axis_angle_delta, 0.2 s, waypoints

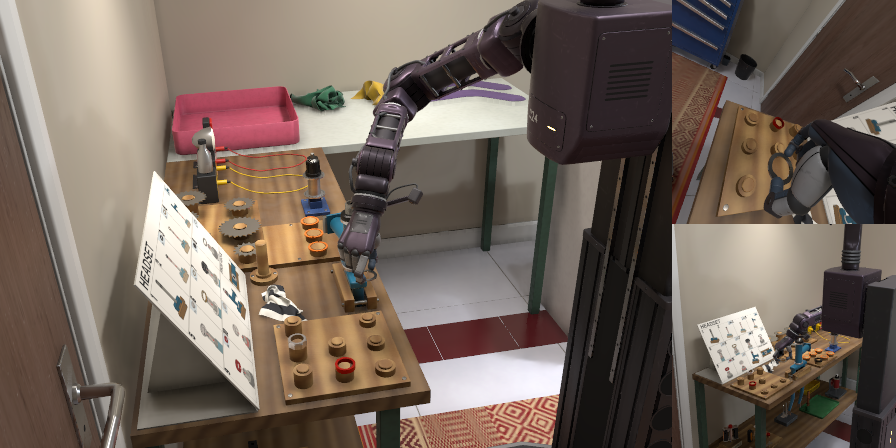R 389 -87 917, 0 -1 -100, 54 84 -1, 19, tips 14 17 91, 14 59 92, 5 38 53, -8 35 48, -18 34 43. Base. Camera 611 913 1557, -15 -88 -46, -98 19 -4

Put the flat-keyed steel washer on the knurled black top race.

position: -0.1 -2.9 2.8; rotation: 0.01 0.00 -1.00 10.5; gripper: 0.4; thumb: 0.0 0.4 -0.2; index: 0.1 -0.7 -0.2; middle: 0.0 -0.1 0.1; ring: -0.1 0.1 -0.1; little: 0.0 0.1 0.0
